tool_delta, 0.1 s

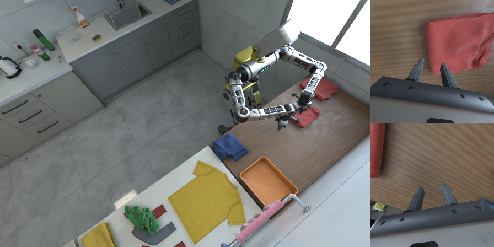R 524 1228 647, 2 100 -2, -32 -1 -95, 43. L 686 1242 754, 7 100 -6, 98 -5 21, 43. Base. Camera 1345, -12 86 50, 99 14 0

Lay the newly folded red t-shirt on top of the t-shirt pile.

R491495500499502481500 L488509501497500494502 B500500500
